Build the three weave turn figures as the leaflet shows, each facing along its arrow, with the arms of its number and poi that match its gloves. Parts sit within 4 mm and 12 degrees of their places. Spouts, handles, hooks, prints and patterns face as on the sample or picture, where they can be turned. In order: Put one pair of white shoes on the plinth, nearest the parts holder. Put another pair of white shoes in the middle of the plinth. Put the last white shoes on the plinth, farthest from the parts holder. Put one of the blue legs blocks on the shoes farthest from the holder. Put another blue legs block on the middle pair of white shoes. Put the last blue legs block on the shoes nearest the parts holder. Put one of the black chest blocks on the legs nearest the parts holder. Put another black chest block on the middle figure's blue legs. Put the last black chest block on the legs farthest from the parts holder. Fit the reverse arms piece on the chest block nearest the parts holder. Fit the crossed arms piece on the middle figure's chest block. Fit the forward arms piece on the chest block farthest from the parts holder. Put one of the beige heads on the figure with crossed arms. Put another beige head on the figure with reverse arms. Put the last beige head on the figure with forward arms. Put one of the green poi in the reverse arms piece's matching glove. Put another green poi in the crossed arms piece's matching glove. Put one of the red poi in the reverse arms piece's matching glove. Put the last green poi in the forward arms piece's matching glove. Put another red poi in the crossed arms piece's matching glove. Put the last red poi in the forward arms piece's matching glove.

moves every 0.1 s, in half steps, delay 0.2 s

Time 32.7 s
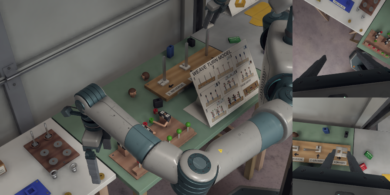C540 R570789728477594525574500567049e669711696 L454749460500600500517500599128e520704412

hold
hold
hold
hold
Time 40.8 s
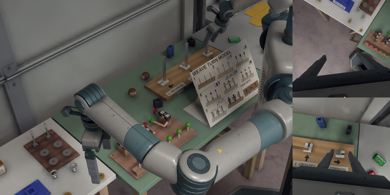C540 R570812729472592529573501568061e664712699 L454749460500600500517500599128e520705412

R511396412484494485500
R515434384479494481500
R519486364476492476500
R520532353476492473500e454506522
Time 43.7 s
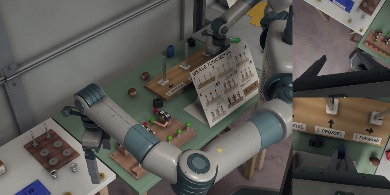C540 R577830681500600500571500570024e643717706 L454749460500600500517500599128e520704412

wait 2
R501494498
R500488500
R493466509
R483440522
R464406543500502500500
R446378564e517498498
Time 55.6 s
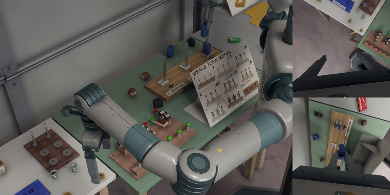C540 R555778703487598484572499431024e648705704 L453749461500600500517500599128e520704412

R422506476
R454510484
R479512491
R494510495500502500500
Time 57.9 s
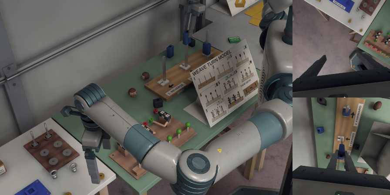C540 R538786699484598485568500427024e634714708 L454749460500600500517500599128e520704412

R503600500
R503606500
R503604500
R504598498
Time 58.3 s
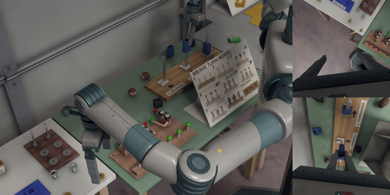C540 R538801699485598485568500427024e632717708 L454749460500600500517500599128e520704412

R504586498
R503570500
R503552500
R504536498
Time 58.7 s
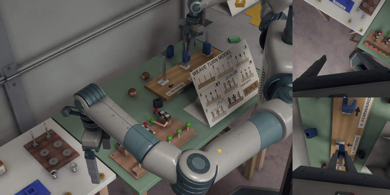C540 R538816699484598485568500427024e629721708 L454749460500600500517500599128e520704412

R503522500500500500512
hold
hold
hold
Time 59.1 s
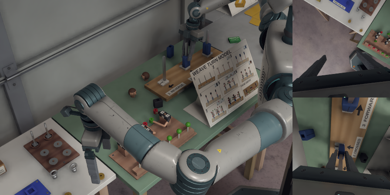C540 R539821699485598485568500427036e628722708 L454749460500600500517500599128e520704412

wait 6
R501494498
R501488498
R501470498
R501450498
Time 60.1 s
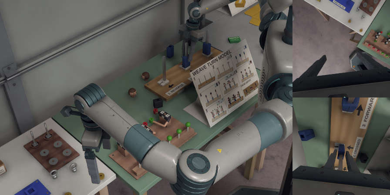C540 R538821699485598485568500427036e628723708 L454749460500600500517500599128e520704412

R501420498
R501398498
R502380497
R502372501
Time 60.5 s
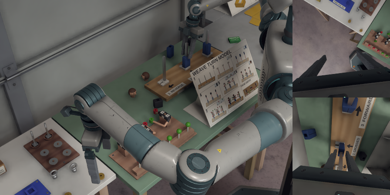C540 R538813699485598486568500427036e630719708 L454749461500600500517500599128e520704412

R497380510501498498500
R488398524502496497500
R477434548505492494500
R461472571509490492505
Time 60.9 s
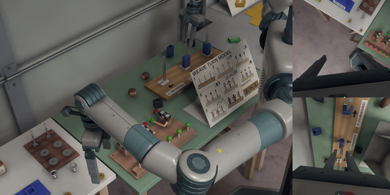C540 R538794699485598486568500427036e633716708 L454749460500600500517500599128e520704412

R447520598512488489500e405556506
R438558617516486487500e388568500
R434590624517484485500
R436608623517484485500
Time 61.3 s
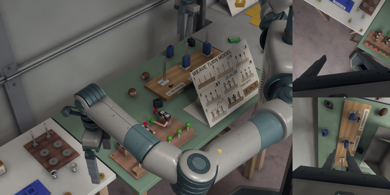C540 R532790711490599489572500431041e621723709 L454749460500600500517500599128e520704412

R445616607517486488500
R456614588515488491500
R471600559512492494500
R484582536
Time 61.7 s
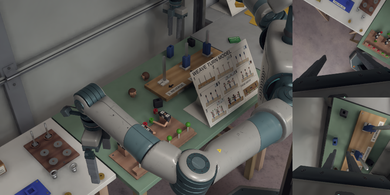C540 R523804728497600495577499436041e606732707 L453749461500600500517500599128e520704412

R493556518
R498534509
hold
hold
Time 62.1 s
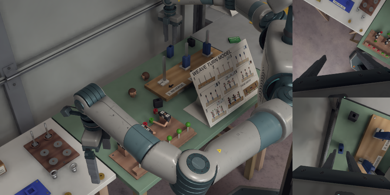C540 R518819736500600499579499439041e597739704 L454749461500600500517500599128e520704412

hold
hold
hold
R504512498500498500500
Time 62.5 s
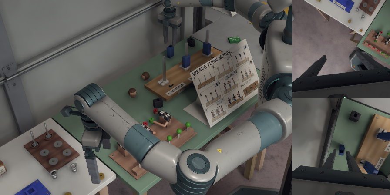C540 R518821736500600500579500439041e597740704 L454749460500600500517500599128e520704412

R502526497
R502540497
R502544497
R502540497
R502530497
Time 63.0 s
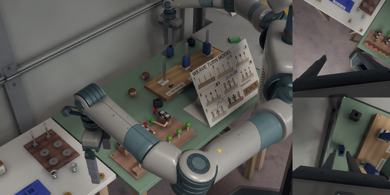C540 R518825736500600500580500440041e596742703 L454749460500600500517500599128e520704412

R501516498503500500500
R501506498
hold
R501498498500500500473
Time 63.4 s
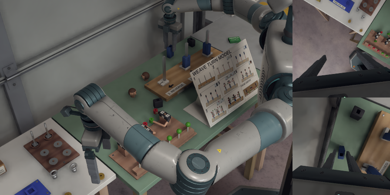C540 R518830736500600500580500440041e595743703 L454749461500600500517500599128e520704412

hold
hold
hold
hold
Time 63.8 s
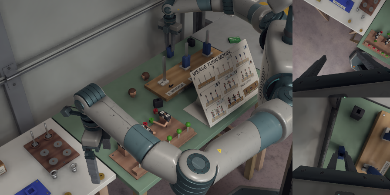C540 R518830736500600500580500440025e595743703 L454749460500600500517500599128e520704412

hold
R502494497
R502486494500498500500
R501464486500492500500
R498438473500484500500
R494406449500468500500
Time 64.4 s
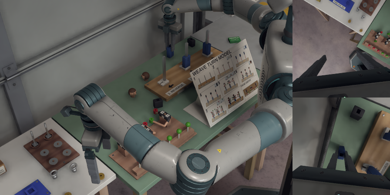C540 R518829735500600500580500440024e595743703 L454749461500600500517500599128e520704412

R488378422500454500500
R487356395500438500500
R483344377500426500500
R482340365498418499500
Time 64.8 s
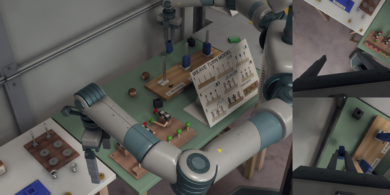C540 R517813725500600501591500459024e600736705 L454749461500600500517500599128e520704412

R481344360498414499500
R480360359498414499500e460470496
R481382357498414499500
R481416357498414499500
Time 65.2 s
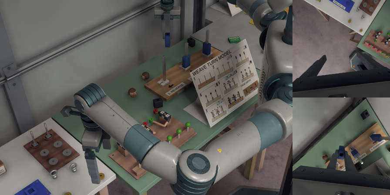C540 R513789705499600501600501502024e599731706 L454749460500600500517500599128e520704412

R481446360498414499500
R481474370498420499500
R483490384498430499500
R488502409498446499500
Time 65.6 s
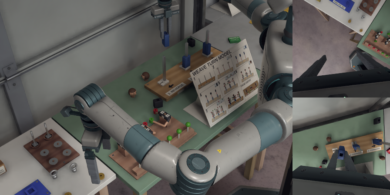C540 R510778683500600501589500546024e591729704 L454749460500600500517500599128e520704412

R493508435498462499500
R497510462500476500500
R501510480
hold
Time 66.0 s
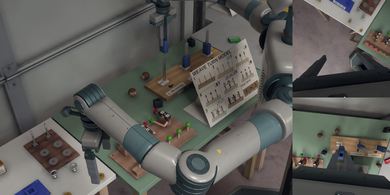C540 R508779671500600500574500567024e585731702 L453749460500600500517500599128e520704412

R502504497
hold
hold
hold
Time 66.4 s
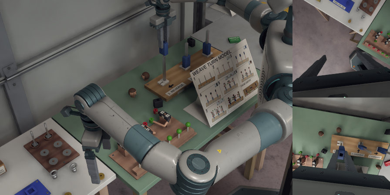C540 R508780670500600501573500569024e585732702 L454749460500600500517500599128e520704412

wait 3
R503498502
hold
hold
R503498500
hold
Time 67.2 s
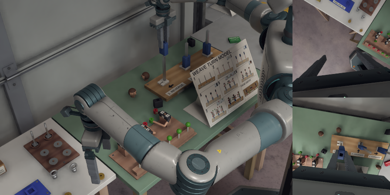C540 R508780671500600501573500569024e585732702 L454749460500600500517500599128e520704412

hold
R501508498497500500500
R501518498
R501530498
R501538498
R503552500
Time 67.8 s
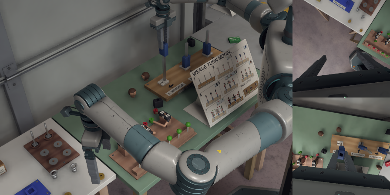C540 R508782670500600500573500569024e585732702 L454749460500600500517500599128e520704412

R503570500
R503586500
R503600500
R501606498
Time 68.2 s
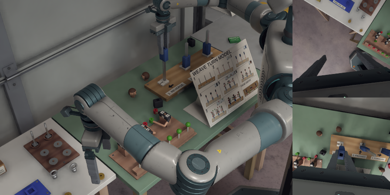C540 R508793670500600499573500568024e587736702 L454749460500600500517500599128e520704412

R501608498
R501600498e499532492
R503588500
R503570500
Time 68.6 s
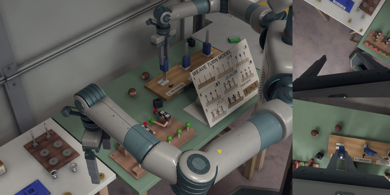C540 R508810670500600499573500569024e588742701 L454749460500600500517500599128e520704412

R503554500
R503538500
R501524498500500500512
hold
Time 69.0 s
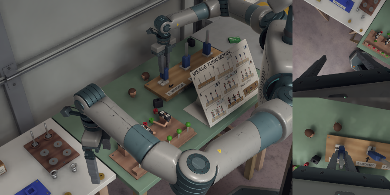C540 R508819670500600499573500569024e588744701 L454749460500600500517500599128e520704412

hold
hold
R503498500
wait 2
R503494500
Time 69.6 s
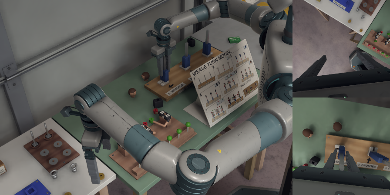C540 R508821670500600499573500569036e588746700 L454749460500600500517500599128e520704412

R501488498
R501470498
R500450500
R502422501
R502398501
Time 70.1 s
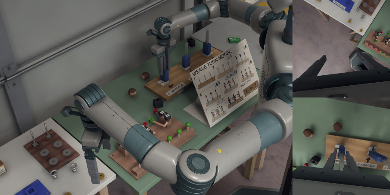C540 R508818670500600499573500569036e588744700 L454749460500600500517500599128e520704412

R503380500
R505372497
R511384483500498500500
R516404467500496500500
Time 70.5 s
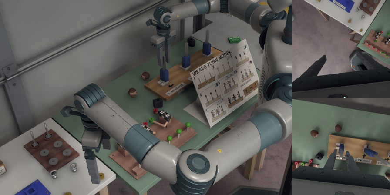C540 R508802670500600499573501568036e588739702 L454749460500600500517500599128e520704412

R526450436500492500500
R532494405500488500507
R526546378501482498500e458532479
R507584363500478500500e436552465
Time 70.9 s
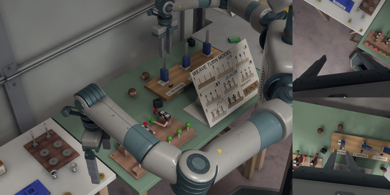C540 R511791663499600500571501571043e586736702 L454749460500600500517500599128e520704412

R476608360500478500500
R447620368498478499500
R432622390498480499500
R432618412500484500500
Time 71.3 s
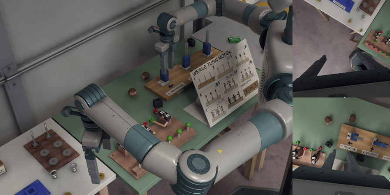C540 R510803644500600500563500578043e579742698 L454749460500600500517500599128e520704412

R449602442
R468582467500494503500
R484556485
R494532495
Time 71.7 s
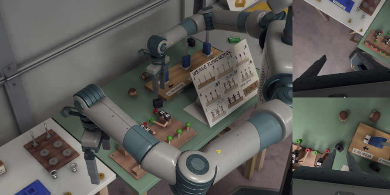C540 R500821631501600500557499582043e565754687 L453750460500600500517500599128e520704412

R498514499
hold
hold
hold
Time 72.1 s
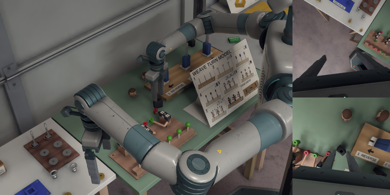C540 R499827629500600500556500583043e564758684 L454749460500600500517500599128e520704412

hold
Re493486502
Re488468506
Re483450509
Re478438511
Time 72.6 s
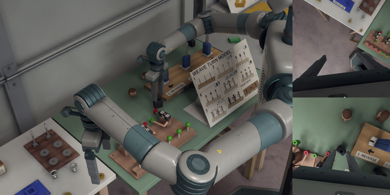C540 R499827629500600500556500583043e563756685 L454749460500600500517500599128e520704412

Re477434510
Re477436507
Re476436504
Re476436501
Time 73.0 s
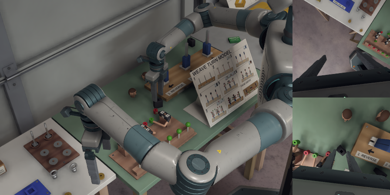C540 R499827629500600500556500583043e560746687 L454750460500600500517500599128e520704412

Re476438498
Re477444497
hold
hold
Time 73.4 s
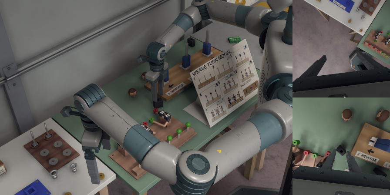C540 R499827629500600500556500583043e557736687 L454749460500600500517500599128e520704412

hold
hold
hold
R503498500500494500500
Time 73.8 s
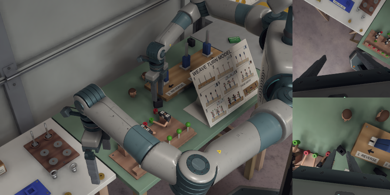C540 R499827629500600500556500583043e556734687 L454749460500600500517500599128e520704412

R503496500500486500500
R503492500500464500500
R503486500500440500500
R503484500500410500500
R503484500500390500500
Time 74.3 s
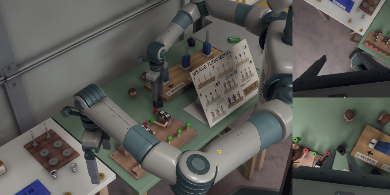C540 R499826629500600500543500590043e556733687 L453749460500600500517500599128e520704412

R503490500500388500500e492484497
R500498500500400500500
R500508500500426500500
R502514501500452500500
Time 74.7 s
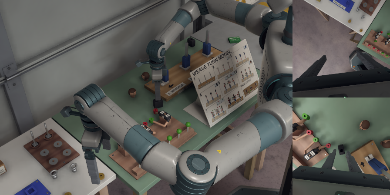C540 R499824629500600500493500600043e556732687 L454749460500600500517500599128e520704412

R503514500
hold
R503504500
hold
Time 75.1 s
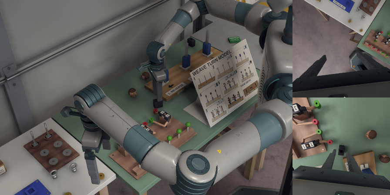C540 R499827629500600500467500594043e555732687 L453749460500600500517500599128e520704412

hold
hold
R502514501
R502528501
R503542502
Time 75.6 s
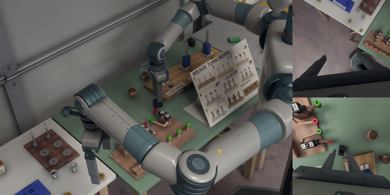C540 R499827629500600500466500594043e556732687 L454749460500600500517500599128e520704412

R502544501
R502540501
R502530501
hold
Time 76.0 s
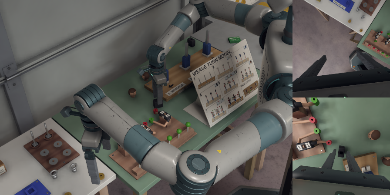C540 R499833629500600500467500594043e555736686 L453749460500600500517500599128e520704412

hold
R503502500
R503500500500500500473
hold
